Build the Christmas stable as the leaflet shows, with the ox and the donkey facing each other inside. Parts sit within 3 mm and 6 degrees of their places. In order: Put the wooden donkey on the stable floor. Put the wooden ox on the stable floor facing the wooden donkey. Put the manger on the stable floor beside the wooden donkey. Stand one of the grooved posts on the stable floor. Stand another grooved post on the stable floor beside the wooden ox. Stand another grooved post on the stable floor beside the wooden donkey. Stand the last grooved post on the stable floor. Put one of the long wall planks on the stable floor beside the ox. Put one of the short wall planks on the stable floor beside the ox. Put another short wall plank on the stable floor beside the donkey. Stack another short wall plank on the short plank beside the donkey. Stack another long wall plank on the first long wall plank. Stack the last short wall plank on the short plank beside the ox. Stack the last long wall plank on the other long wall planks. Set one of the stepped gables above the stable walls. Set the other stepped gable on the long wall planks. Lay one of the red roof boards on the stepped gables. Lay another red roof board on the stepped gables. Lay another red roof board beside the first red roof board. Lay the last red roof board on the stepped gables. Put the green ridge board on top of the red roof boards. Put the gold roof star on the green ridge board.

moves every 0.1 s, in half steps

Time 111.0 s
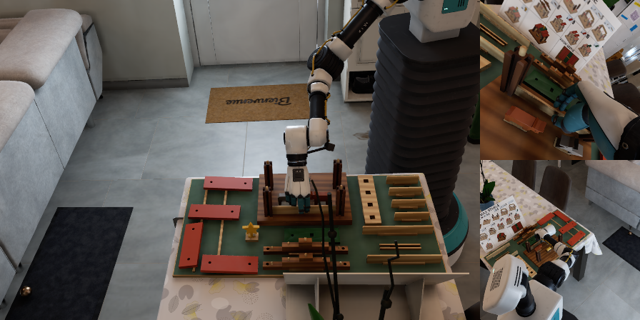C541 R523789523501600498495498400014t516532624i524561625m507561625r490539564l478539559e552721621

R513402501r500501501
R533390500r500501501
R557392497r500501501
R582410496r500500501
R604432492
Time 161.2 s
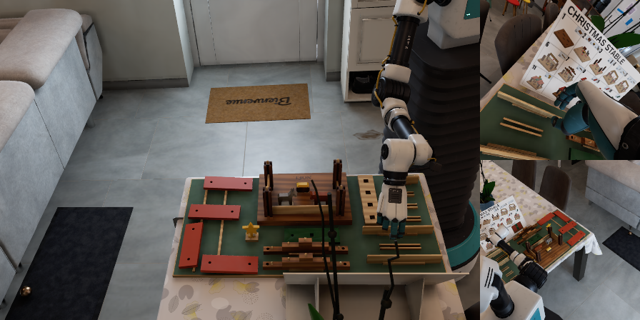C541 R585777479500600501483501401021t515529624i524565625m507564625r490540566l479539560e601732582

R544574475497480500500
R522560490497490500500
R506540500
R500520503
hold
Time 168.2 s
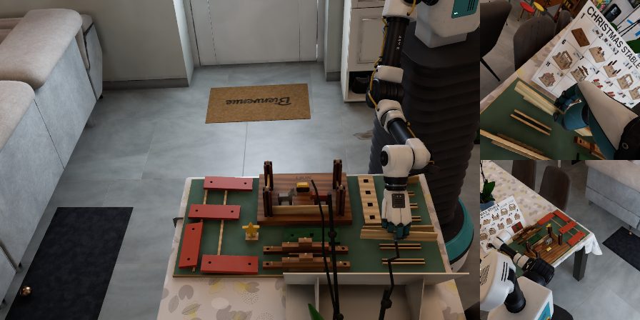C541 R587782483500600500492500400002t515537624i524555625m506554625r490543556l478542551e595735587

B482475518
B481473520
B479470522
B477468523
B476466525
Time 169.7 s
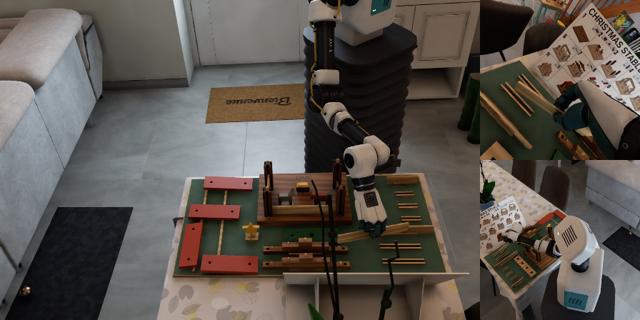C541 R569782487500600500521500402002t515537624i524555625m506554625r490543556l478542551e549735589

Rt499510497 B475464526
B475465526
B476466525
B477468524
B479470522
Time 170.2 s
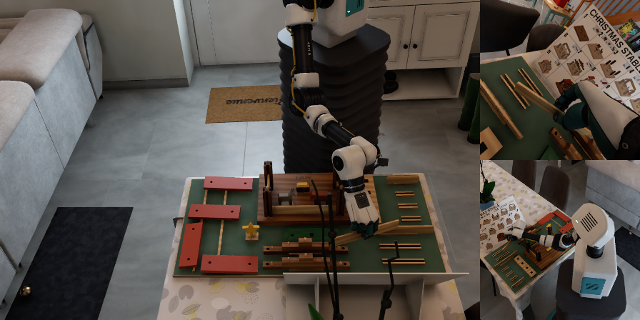C541 R563782487500600500530500405002t515537624i523554625m506554625r490543556l478542551e533735586

B481473520
B482475518
B484478516
B486481514
B488483512
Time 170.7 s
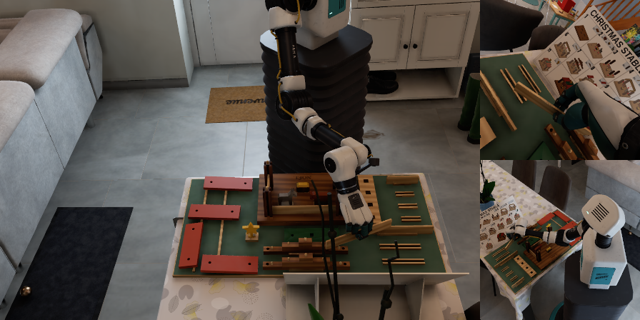C541 R560782486500600500536500407002t515537624i523554625m506554625r490543556l478542551e523735584

B490486510
B493490508
B495493506
B497496503
hold
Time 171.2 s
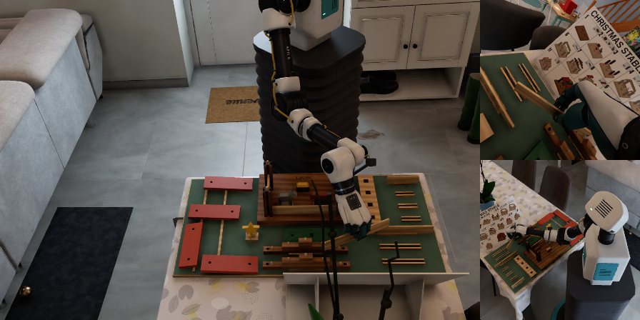C541 R558782486500600500538500408002t515537624i523554625m506554625r490543556l478542551e519735583

hold
R485482519500506500500
R468466536499512501500
R447450555499516501500
R435438568499520501500
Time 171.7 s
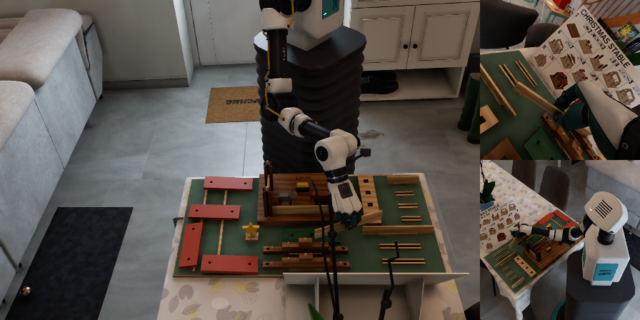C541 R551776494499600499530499405002t515537624i523554625m506554625r490543556l478542551e510738587

R429430579500524503500
R427430580500526503500
R429430579500526503500
R427430580500526503500
R433442574500524503500
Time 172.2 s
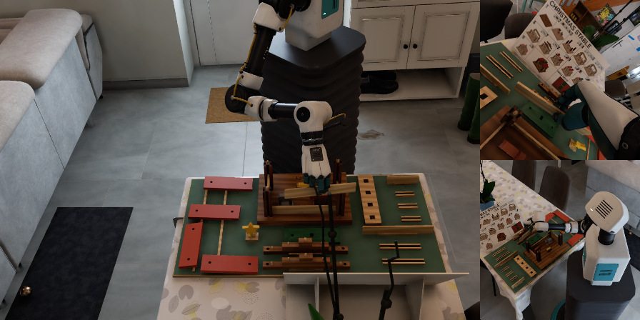C541 R533759513497600498508498400002t515537624i523554625m506554625r490543556l478542551e481734595

R441460565502520504500
R456488552503516503500
R469512537501512501500
R484528523
R493532510501504501500
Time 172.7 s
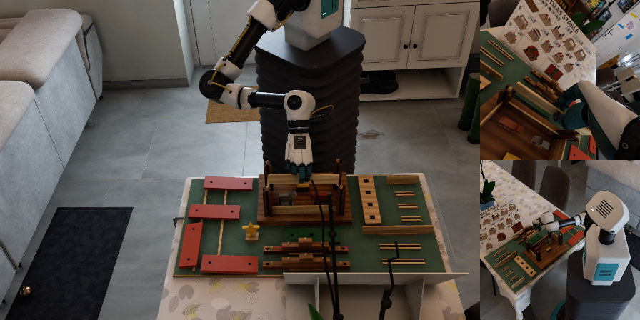C541 R523760523496600498498498400002t515537624i523554625m506554625r490543556l478542551e462721597

R500524503
hold
hold
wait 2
R504498501
R506500500
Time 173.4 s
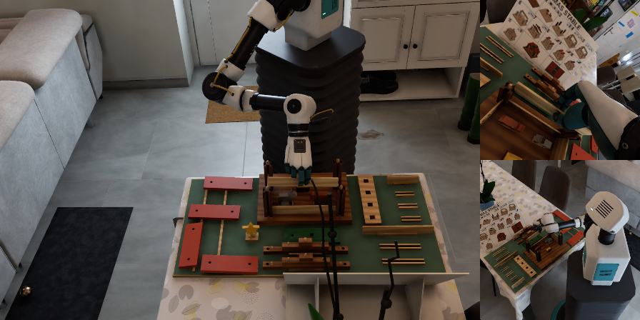C541 R523762523495600499497499400002t515537624i523554625m506554625r490543556l478542551e464724599

hold
hold
R503498500
hold
hold
R503502500
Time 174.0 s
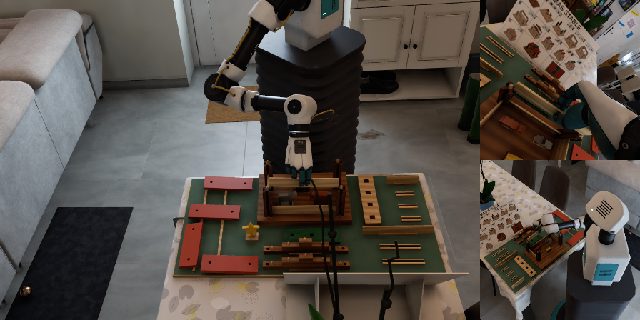C541 R523762523495600499497499400002t515537624i523554625m506554625r490543556l478542551e465726600

R503508500
R503510500
R503508503
R504504501i499495498m499493496
R507504501
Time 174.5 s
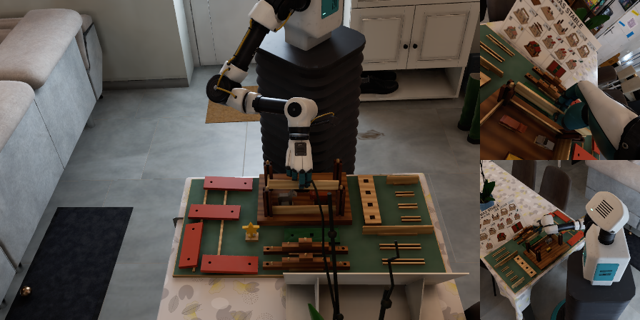C541 R524765523495600499497499400002t514537624i523554625m506553625r490543556l478542551e466728601

hold
R506500500499500499500
R503500500498500496500
R501504501500500494500
R501504501500500494500
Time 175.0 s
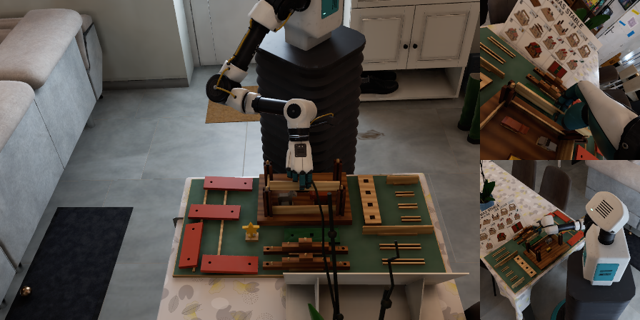C541 R524766523497600499497499400002t514537624i523554625m505553625r490543556l478542551e466728602

R499506501500500494500
R499510501
R499514501
R501510501
hold
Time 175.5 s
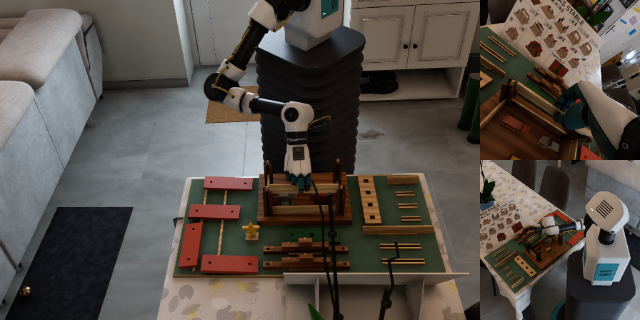C541 R523769523500600499497499400002t514537624i523554625m505553625r490543556l478542551e464727603

hold
hold
R503516500
R503536500
R501550501
R501550501501500499500
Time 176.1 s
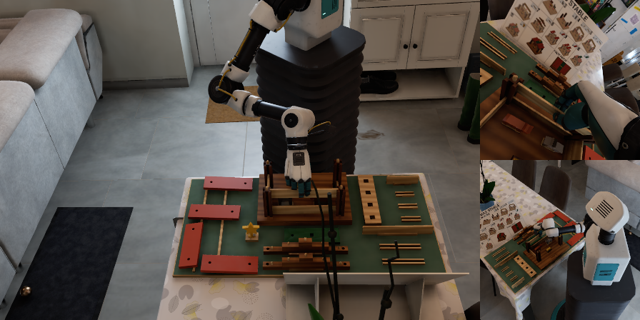C541 R524775523500600499497499400002t514537624i523554625m505553625r490543556l478542551e468732607

R503544500
R503534500
R501522499
R501514501
R501506501
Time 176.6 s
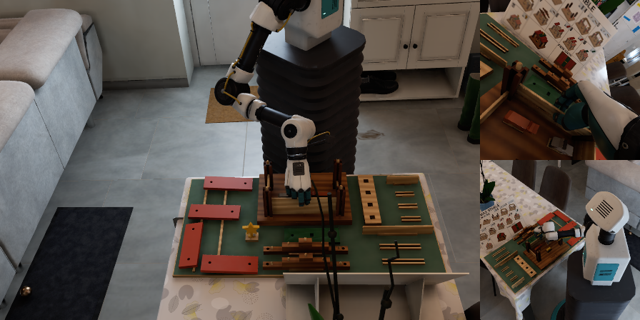C541 R524784523501600500497500400002t514537624i523554625m505553625r490543556l478542551e472736610

hold
hold
Rt500505499i499497499m500497499
Rt499500500i500499500m500499500
Rt500498500i500502500m500502500
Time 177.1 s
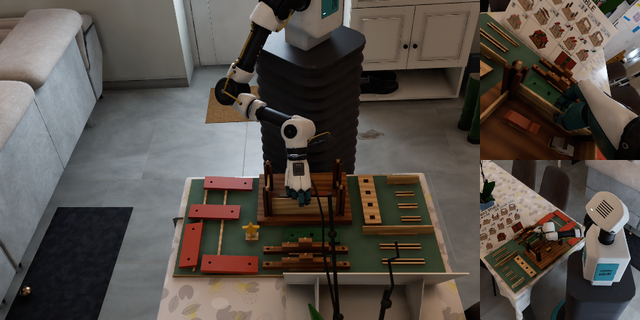C541 R524784523501600499497499400003t514536625i523554625m505553625r490543556l478542551e472736610

Rt500496500i500505500m500504500
Rt500496500i500505500m500505500
R503496500t500497500i500504500m500505500
Rt501499500i500503500m500504500r500499502l500500503
Rr500498506l500499504
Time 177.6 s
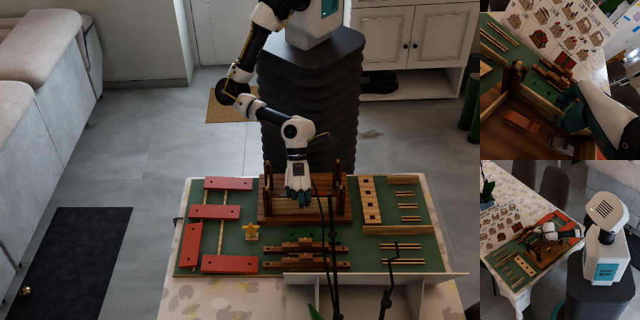C541 R523784523501600500497500400013t514532625i523560625m506560625r490543557l478542552e472736610

Rm501502500r500498504l501497506
Rr500498506l500498503
R501482501r500499505l500500502
R501454501l500500502
R506426503500496500500
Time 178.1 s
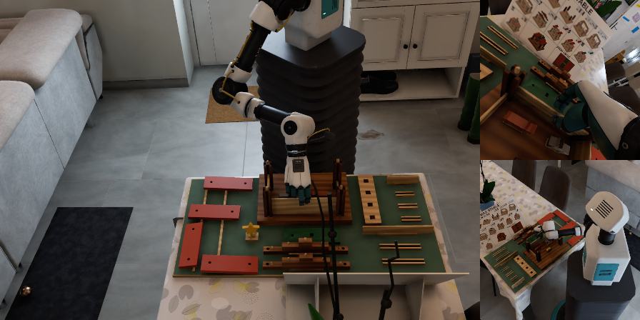C541 R523779523501600499497499400014t515532625i523561625m506562625r490540565l478540557e470734609

R513406504500490500500r500500501
R524410509500478503500r500500501l501500501
R536426514500466506500
R548452519500454506500
R556472521499446507500l500499501
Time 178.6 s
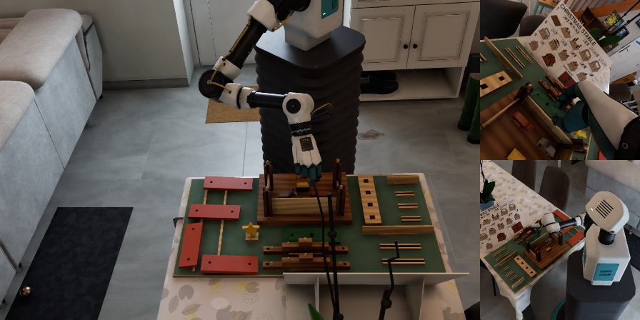C541 R530762525498600499519499402014t515532625i523561625m506562625r490540566l479540559e461721598

R561490523497442506500
R563500522497442506500
R562508524497442506500
R562512524496440504500
R559514524496440504500
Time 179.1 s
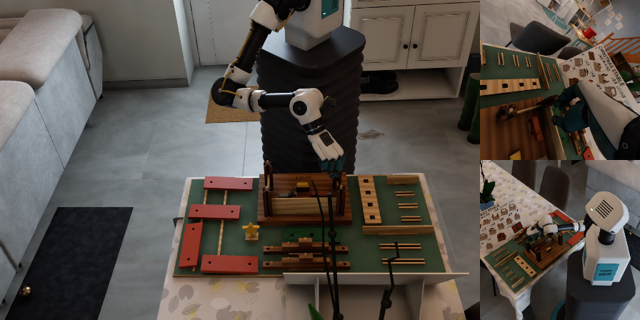C541 R546763531494600494569499427014t515532625i523561625m506562625r490540566l479539560e470731602

R559512524496440504500
R559512524494440503500
R559512524494440503500
R559512524493440502500
R558510526493442502500
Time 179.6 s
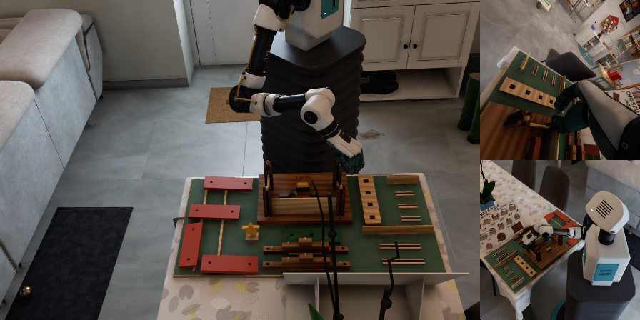C541 R559766536496599487594500466014t515532625i523561625m506562625r490540566l479539560e484740603

R558510526493440502500
R556512524493440502500
R558512523493440499500
R556510524493442499500
R555510523493442499500
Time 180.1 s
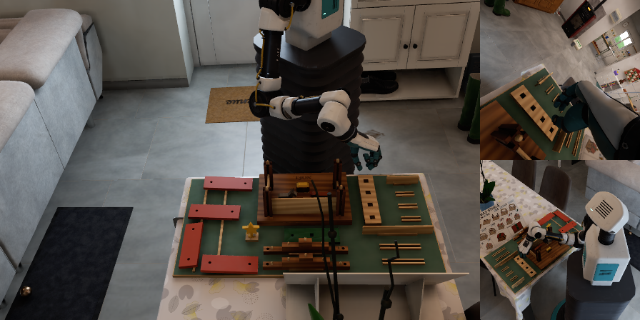C541 R575770543505598480597500523014t515532625i523561625m506562625r490540566l479539560e501745603

R555510523493442499500
R555512523494442497500
R556510524496440496500
R556510524496440496500
R556510524496440496500
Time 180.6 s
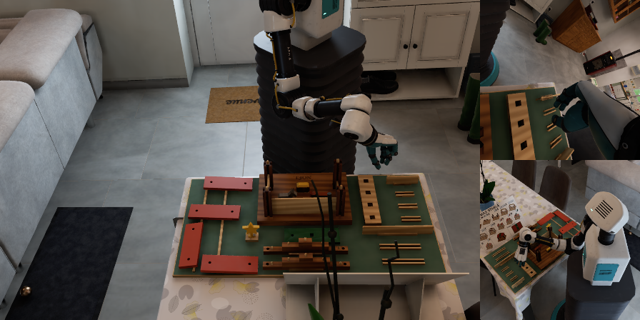C541 R589773548518597481573500568014t515532625i523561625m506562625r490540566l479539560e520745601

R555512523494442495500t500497499i500504500m500503500
R556514521494442495500
R555518520497442494500t500497500
R553522521497442494500
R551532522497444494500
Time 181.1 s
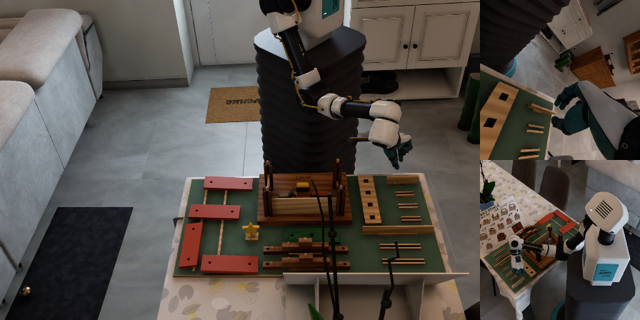C541 R603779554530595491530500595021t515529624i523565625m507564625r490540566l479539560e540740599

R548546519497450494500
R533552514498462496500
R519550509499478499500
R507536507499490499500
R502518504
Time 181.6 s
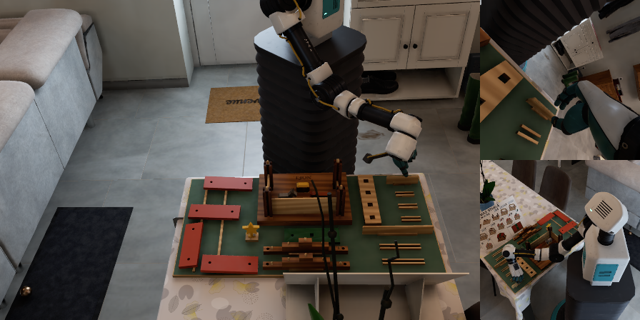C541 R610790556534594498506500600021t515529624i523565625m507564625r490540566l479539560e551734596

R500504503
hold
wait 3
R497496503
hold
hold
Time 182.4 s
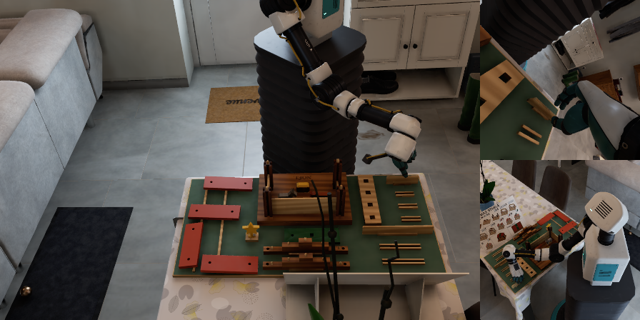C541 R610791556534594498507500600021t515529624i523565625m507564625r490540566l479539560e551734597

hold
R499514504
R499530504
R499540504
R500536503
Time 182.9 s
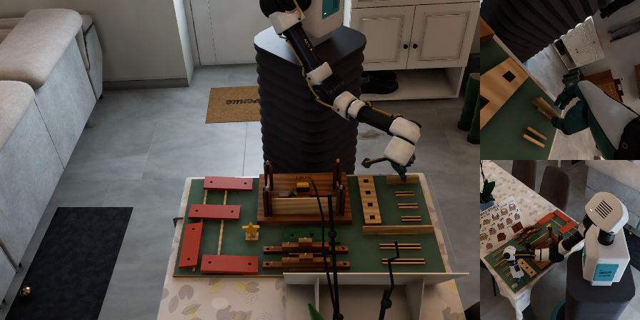C541 R609796557534594498507500600021t515529624i523565625m507564625r490540566l479539560e552734596

R500522503
hold
hold
Rt500506500i500497500m500495500
hold
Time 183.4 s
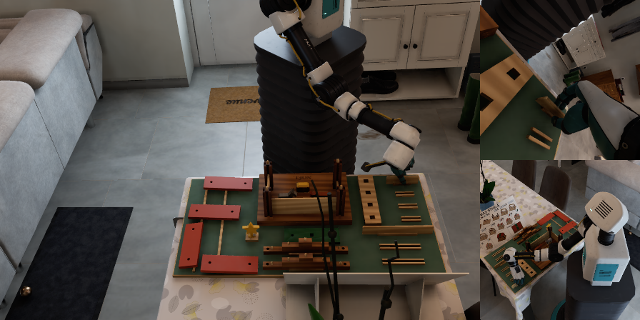C541 R609799557534594498507500600020t515529625i523564625m507564625r490540566l479539560e552733596

R500498503t500506500i500496500m500495500
Rt500505500i500496500m500495500
Rt500505500m500495500
Rt500505500i500496500m500495500
Rt500505500i500496500m500495500
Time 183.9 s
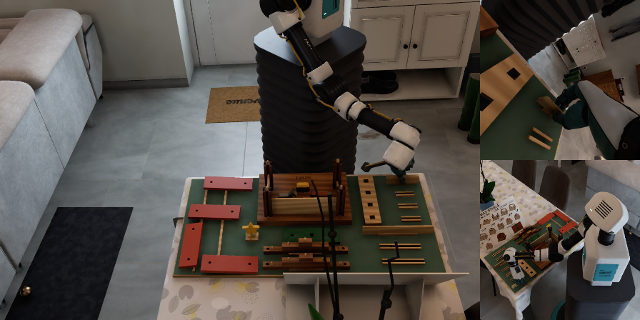C541 R609799557534594498507500600005t515537625i523558625m507556626r490540566l479539560e552733596

Rt500500499i500496500m500500499
Rt500500499i500496500m500500499
Ri500496500
Rt501507499i500500499m499497500
Rt501512497i499499498m499495498r500500498l500500498
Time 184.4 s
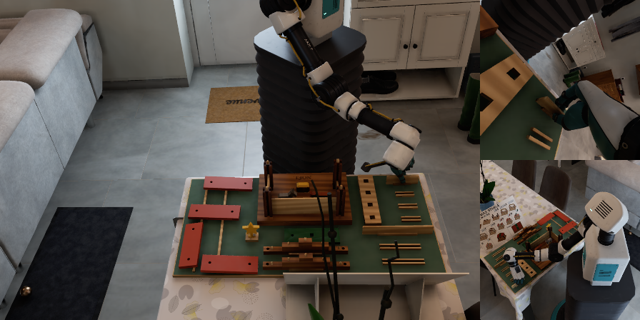C541 R609799557534594498507500600003t515537625i524555625m506556626r490540566l479539560e552733596

Rt502516495i499497498m499493497r500500497l501500497
Rt501513496i499495499
Ri499495499r500500497l501501497
R500496503m500493497r500500497
R500492503i499495498l501501498
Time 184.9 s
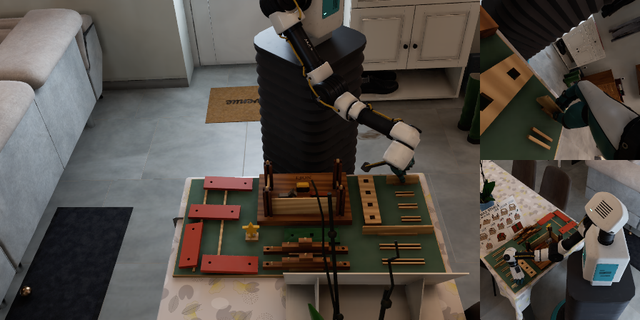C541 R609799557534594498507500600002t515539625i523556625m506555626r490540561l479540555e552733596

R500482503r500500497l500500498
R500472503
R500468503r500501497l500500498
R500472503
R500482503
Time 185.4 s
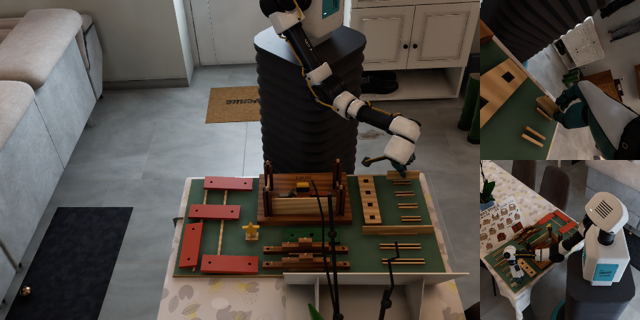C541 R609794557534594497507500600002t515539625i523556625m507555626r490541558l479540553e551734597

Rr499501498l500501499
hold
hold
R494470500500504500500r500501499l500501499
R486442498500512500500
R466422490500528500500
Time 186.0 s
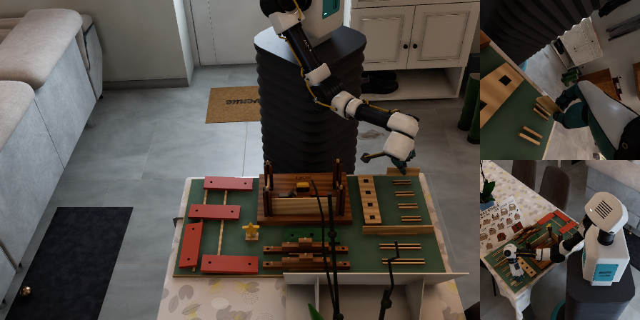C541 R609790556534594497509500600002t515539625i523556625m507555626r490542556l478541551e549736598

R447422487500542497500
R433428482500552497500
R427438479501556496500
R427446479501558496500
R430454479500556497500
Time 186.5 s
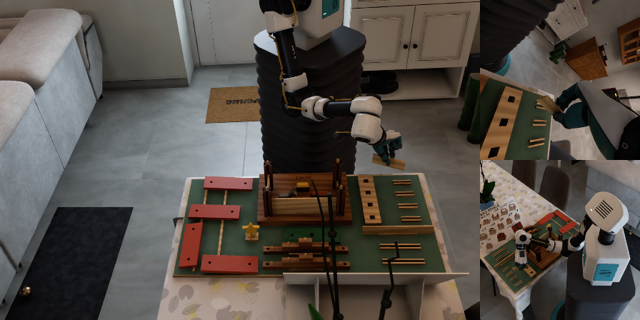C541 R592772551532593482551500586002t515539625i523556625m507555626r490542556l478542551e524744599

R431456481498558496500
R431458481498558496500
R430458479498558496500
R430458479498558496500
R430460479497558497500
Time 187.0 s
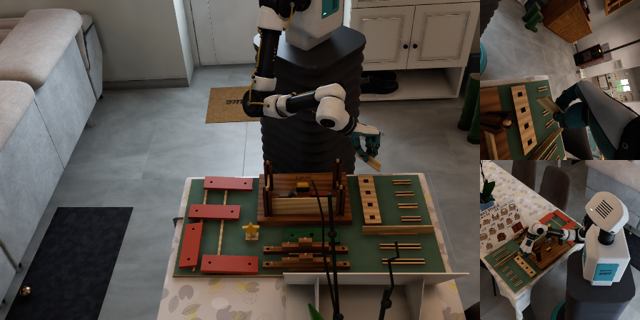C541 R574761544521592467586499551002t515539625i523556625m507555626r490542556l478542551e492741599

R432464479497556497500
R435472479497554497500
R438482479497552497500
R448498483496546499500t500512496m499492496r500501500
R463514488497536500500
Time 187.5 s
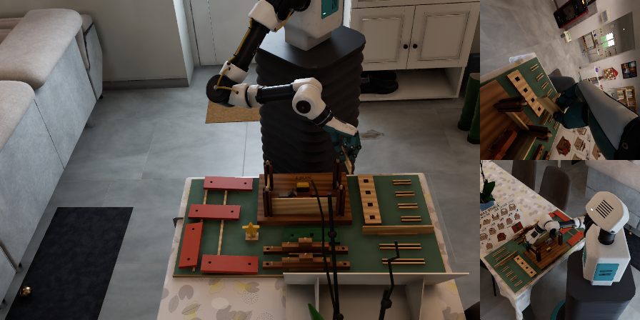C541 R556756539506591459600497507002t515539625i523556625m506555626r490542556l478542551e466726598

R477528493497524500500
R488534495499514501500
R497524497
R501510499
R501500499
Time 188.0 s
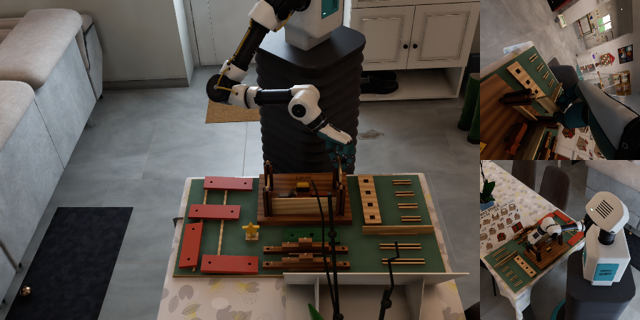C541 R553762537500591457600497495002t515539625i523556625m506555625r490543556l478542551e466729604

hold
hold
hold
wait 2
R506500500
hold
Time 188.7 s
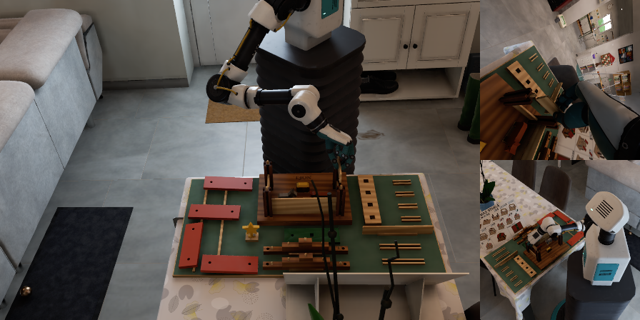C541 R552762537500590457600498495002t515539625i523556625m506555625r490543556l478542551e466729604

R504498501
hold
hold
hold
R501504501500498497500
R501510501
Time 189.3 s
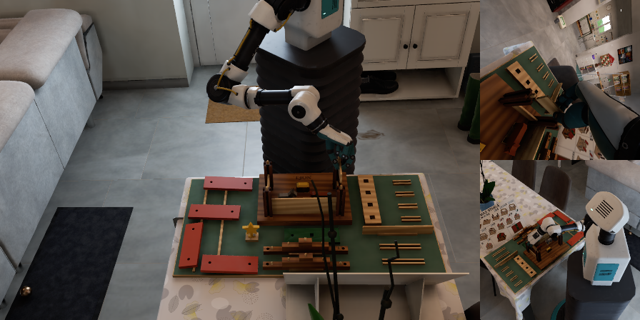C541 R553763537502590457600496496002t515539625i523556625m506555625r490543556l478542551e466729605

R501512501
R504510501
R504506504
R503502506
R503500506501498501500
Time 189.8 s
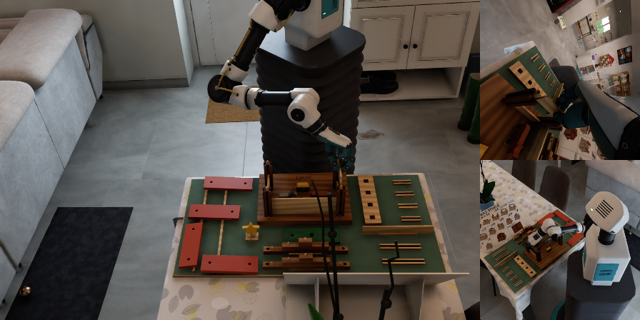C541 R553765538502591458600496496002t515539625i523556625m506555625r490543556l478542551e467731607

R503500503503498500500
R503502500507500498500
R501504499511500499500
R501504496511500499500
R503504494511500499500
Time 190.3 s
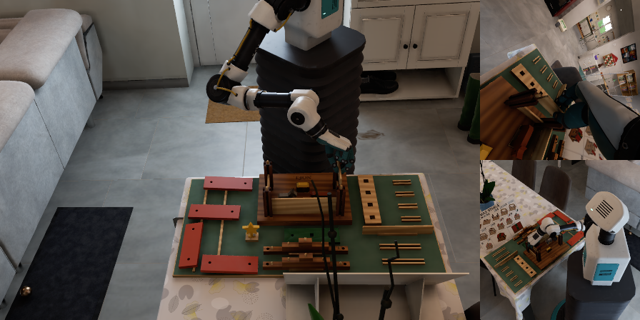C541 R553767538503593464600496497002t515539625i523556625m506555625r490543556l478542551e466729604

R504508496
R504512498
R503510500
R501504501
hold
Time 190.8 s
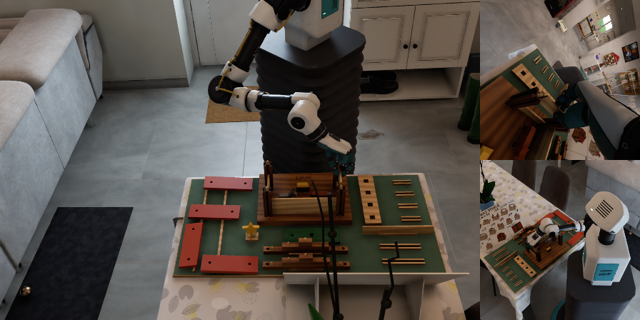C541 R553769537503594466600496497002t515539625i523556625m506555625r490543556l478542551e468730603

Rt500511496
hold
R503508500
R503524500501500501500
R503542500
R501550501
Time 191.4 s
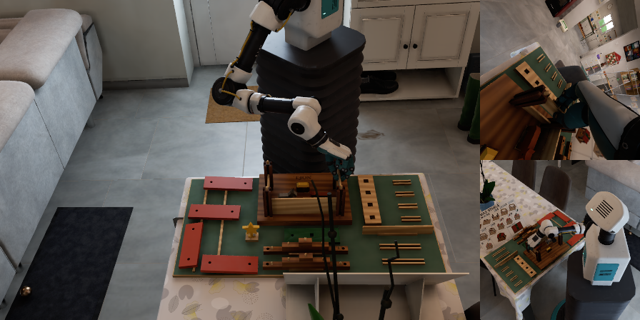C541 R553775537502594467600496497002t515538625i523555625m506555625r490543556l478542551e470733606

R501548501
R503538500
R503528500501500501500
R501518501
R501510501500500500500
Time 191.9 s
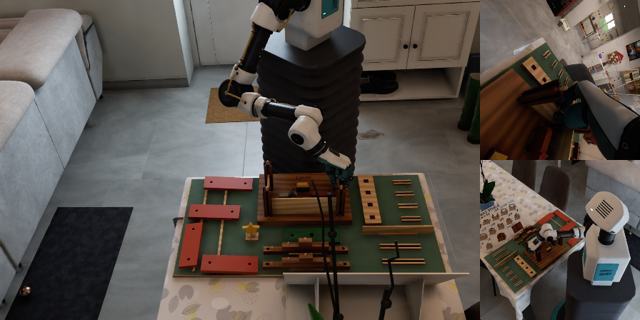C541 R553784537502595468600497497002t515538625i523555625m506555625r490543556l478542551e475738610

hold
hold
hold
Rt500509498i499496499m500494497
Rt500503499i500499499m500498499
R501498501t500499500i500501500m500501500
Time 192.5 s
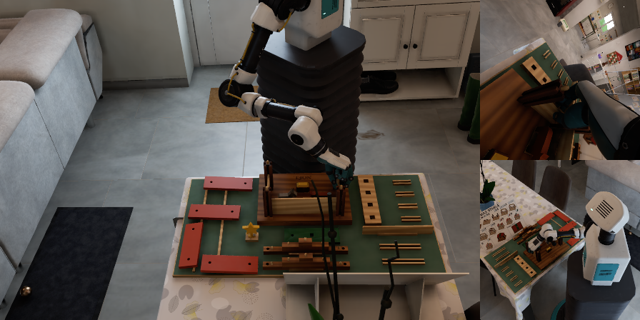C541 R553784537502595467600496497002t514538625i523555625m506555625r490543556l478542551e475738611

Rt500497500i500504500m500503500
Rt500495500i500505500m500505500
Rt500494499i500506500m500506500r500498503l500498504
Rt501497499i500503500m500504500r500498506l500499503
Rr500499504l501498506
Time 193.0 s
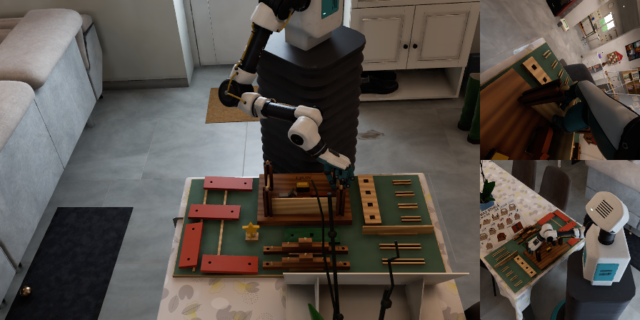C541 R553784537502595468600496497014t514532624i523561625m506560625r490542558l478541553e475738611

Rr500500502l500500503
R503496500r500500502l500500503
R503492500l500500502
R501470501r500500502
R503446500500502500500r500500502
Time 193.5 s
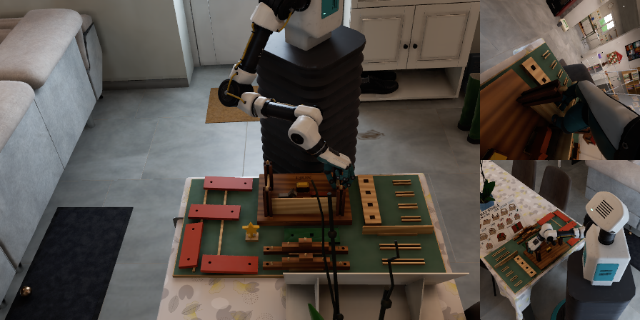C541 R553783537502595468600496497014t515532624i523562625m506561625r490541563l478540558e474737610

R506428497501506501500r500500502l501500501
R512424492503510500500r500500502
R522438485506520500500
R530462476506530500500r500499501l500499501
R542486468508540500500r500499501
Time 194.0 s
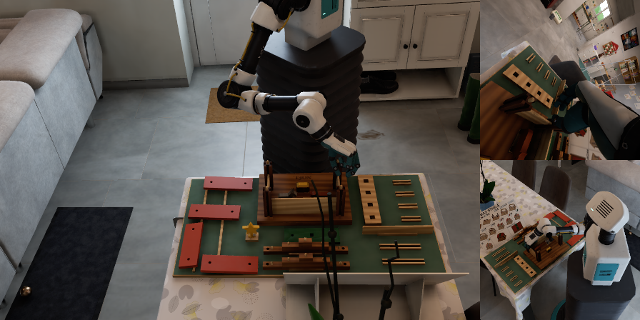C541 R555768535499595470599496486014t515532624i523562625m506561625r490541565l479540559e477736604

R548502462508548500500
R552510461510554498500
R552514458511556497500
R553514456510556495500
R550514456508556497500
